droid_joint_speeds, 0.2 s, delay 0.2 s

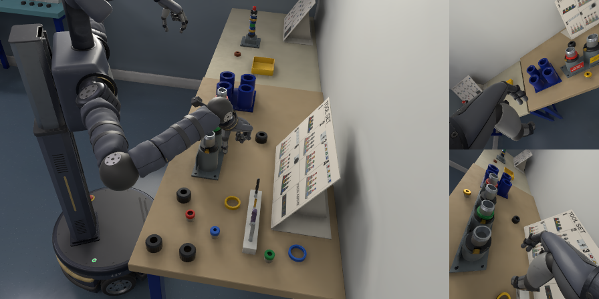R joints 115 88 -102 111 103 -66 -11, 464 -381 184, 0 0 -100, 83 56 1, 63, tips 15 7 125, 24 85 126, 6 86 126, -10 40 66, -22 39 59. L joints -28 103 63 123 101 -80 31, 419 299 303, 0 0 -100, -96 26 0, 46, tips 15 -16 124, 24 -77 125, 6 -78 125, -10 -40 66, -21 -39 59. Torso joints 601. Base. Camera 108 -1230 937, 28 71 -65, 95 -31 6

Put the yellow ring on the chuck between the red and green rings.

[-0.24, 0.21, -0.14, -0.29, 0.22, 0.17, -0.76, 0.34, 0.000, 0.000, 0.000, 0.000, 0.000, 0.000, 0.000, 0.000, 0.000, 0.000, 0.000, 0.000, 0.000, 0.000, 0.000, 0.00, 0.00, 0.00, 0.00, 0.00, 0.00, 0.00, 0.51, 0.000, 0.000, 0.000, 0.000, 0.000, 0.000, 0.000, 0.000, 0.000, 0.000, 0.000, 0.000, 0.000, 0.000, 0.000, 0.000, 0.000, 0.000, 0.00]
